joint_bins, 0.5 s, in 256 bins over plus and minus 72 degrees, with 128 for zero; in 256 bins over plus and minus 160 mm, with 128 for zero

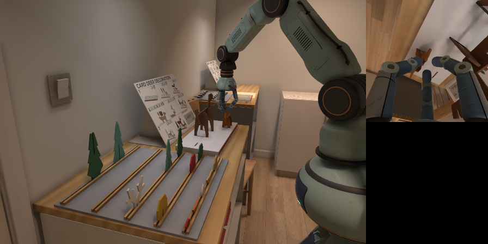R joints 45 31 90 4 51 -44, 376 -393 131, 0 -5 -100, 100 -5 0, 20, tips 0 -18 147, 16 9 146, -16 9 147. Torso joints 285. Base. Camera 205 824 422, 29 -91 -29, -95 -30 0

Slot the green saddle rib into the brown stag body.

113 113 147 128 124 141 37 128 128 128 128 128 128 128 128 128 128 128 128 128
